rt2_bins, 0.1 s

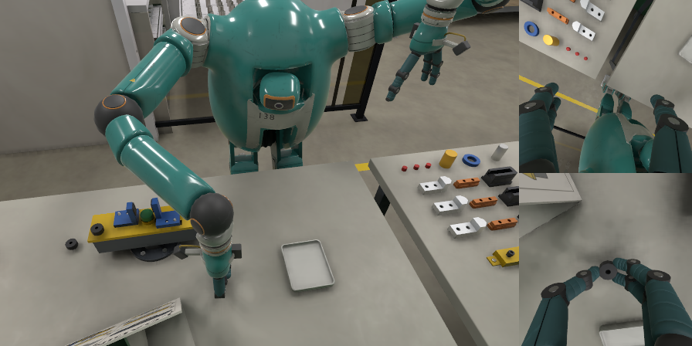R 569 -230 878, -1 1 -100, -99 14 1, 15, tips 0 -15 144, 12 18 146, -12 16 146. L 300 270 1152, 1 0 -100, 42 -91 1, 126, tips 0 75 145, 12 -74 147, -12 -74 147. Base. Camera 918 -227 1548, -70 15 -70, 19 98 2

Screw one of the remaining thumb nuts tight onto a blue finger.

0 128 127 132 128 128 128 253 128 128 128 128 128 128 128 128 128 128 128 128 128 128 128 0 128 128 128 128 128 128 128 128 128 128 128 128
